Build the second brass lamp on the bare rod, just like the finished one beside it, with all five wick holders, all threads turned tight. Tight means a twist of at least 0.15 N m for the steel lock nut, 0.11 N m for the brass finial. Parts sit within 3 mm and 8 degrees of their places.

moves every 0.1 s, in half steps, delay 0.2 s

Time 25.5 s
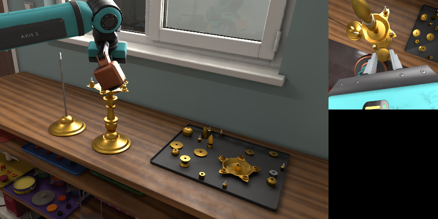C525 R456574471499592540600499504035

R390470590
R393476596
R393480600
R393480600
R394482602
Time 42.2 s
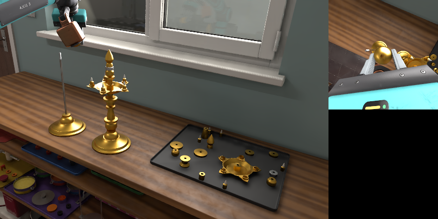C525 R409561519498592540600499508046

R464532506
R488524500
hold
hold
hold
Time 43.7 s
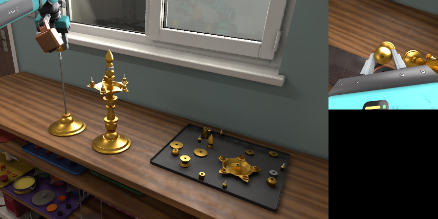C525 R401567521499592540600500504046

R499506496
R500508498
R500508498
R500506498
hold
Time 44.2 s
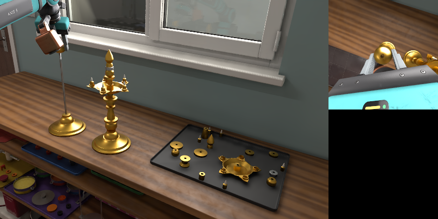C525 R401568521499591540600499504046

hold
hold
R499512496
R499530496
R499564496
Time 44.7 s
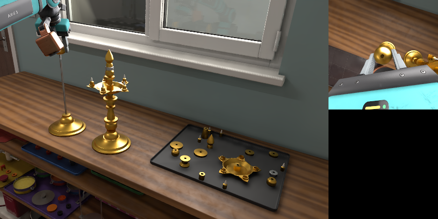C525 R401570521499591540600499504046

R499590496500500502500
R500614498
R499624496
R499628496
R499630496
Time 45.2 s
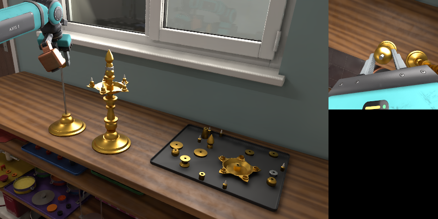C525 R401588521498591541600500504046

R499630496
R499632496
R499630496
R499626496
R499612496
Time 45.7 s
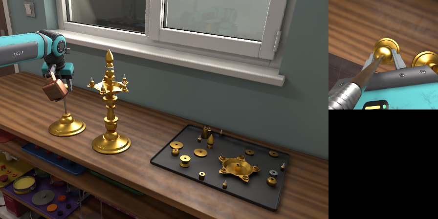C525 R401616521498591541600500504046

R499592496
R499562496
R500538498
R499518496
hold
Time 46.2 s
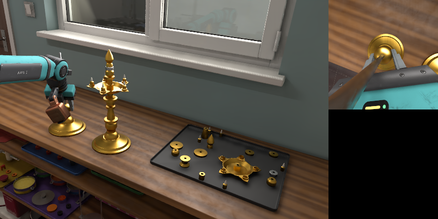C525 R401635521498591541600500504046

R500498498
R500496498500500502500
hold
hold
hold
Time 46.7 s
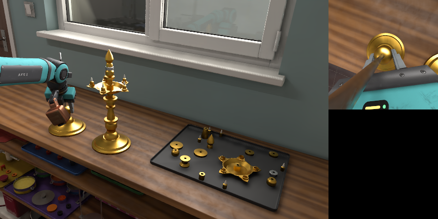C525 R401636521497591541600501504046

R500498498500500500516
hold
hold
hold
R500490498
R500472498
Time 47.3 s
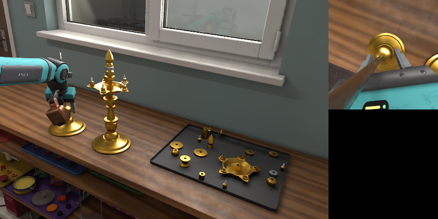C525 R401636521497591540600501504062

R505454493
R512442486
R520446460
R527454431
R533468397502502500500
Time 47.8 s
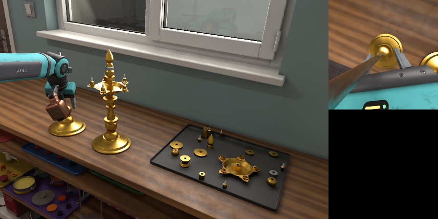C525 R402628519497591540600501504062

R538482376504506499500
R542494365504510499500
R544504362504512499500
R546508366504512499500
R550510374506512499500
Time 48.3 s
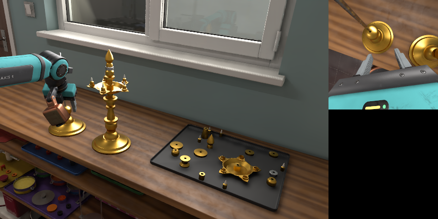C525 R410624496499590543600501501062

R554512384504512499500
R562510397503510497500
R569508407501508498500
R578506420501506498500
R590504432
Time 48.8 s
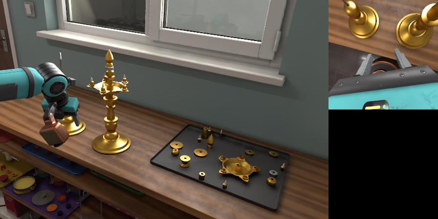C525 R422626471502588547600501493062

R601502442502502499506
R617502453
R630502461499500498500
R643502473497498499500
R649504484
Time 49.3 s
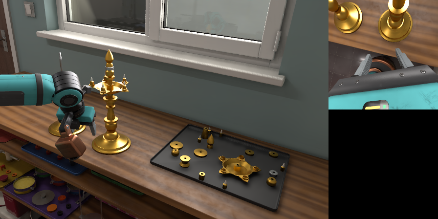C525 R441627461503588548600501493068

R650508495497496499500
R649512505497496499500
R648514516497496499500
R645516525496496499500
R643518531496496499500
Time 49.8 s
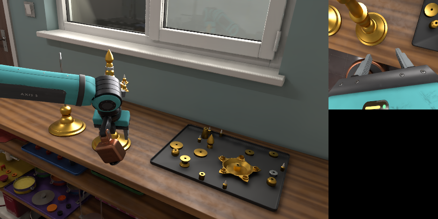C525 R474628461502589546600500496068

R640520533496496499500
R638518535498496499500
R638518536498496499500
R637518538498496499500
R637518539498496499500
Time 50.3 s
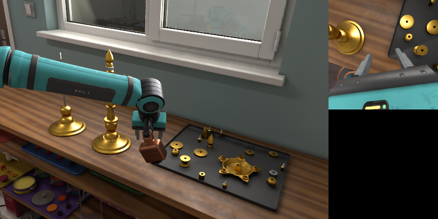C525 R500632467500590544600500499068

R636516538498496499500
R635516537498496498500
R635520537498496498500
R632524536498496498500
R616530532
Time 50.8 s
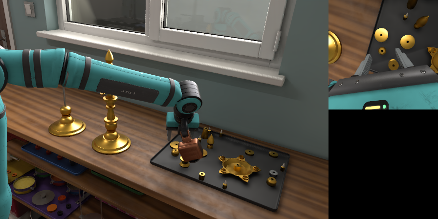C525 R528636475499591542600500503068

R592534526498498498500
R555540515
R525540506
R506528501
hold
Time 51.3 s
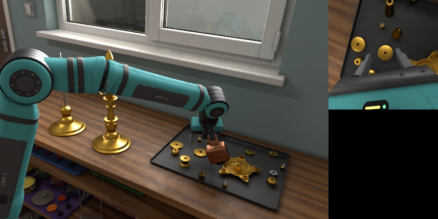C525 R546645480498592540600500504068

R498502498
hold
R498498498
hold
hold
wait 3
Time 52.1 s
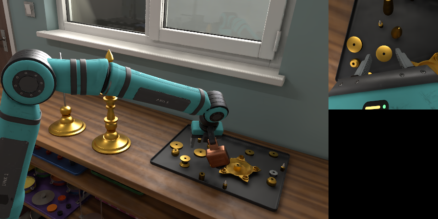C525 R546646480499592540600500504068

R496512501
R496526501
R496540501
R498542498
R498530498
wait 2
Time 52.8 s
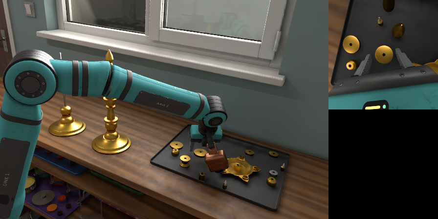C525 R546652481499592540600500504068

R498498498500500500460
R498498498500500500460
R500498498500500500460
R498498498502500500490
R500498498500500500490
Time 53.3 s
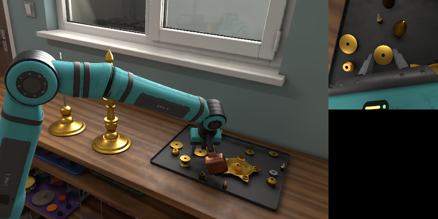C525 R546654481499592540600500504053

R498498498500500500490
hold
hold
hold
hold
R498478498
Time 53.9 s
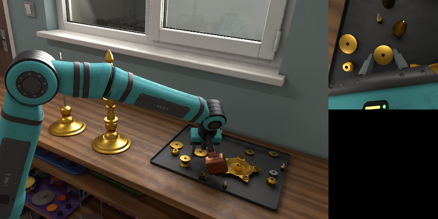C525 R546654481499591540600499504053

R496456499
R485422505
R469398511
R449382523
R432378530
R417380537
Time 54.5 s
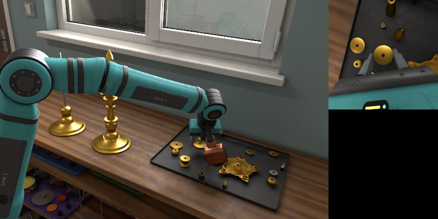C525 R542640482499592540600500504053

R411382540
R408386540
R406388541
R406388541
R404388541
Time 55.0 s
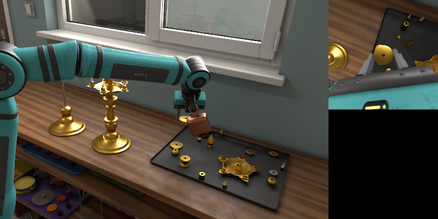C525 R525617490499592540600499504053

R404390543
R404390543
R404390543
R402390541
R399394540
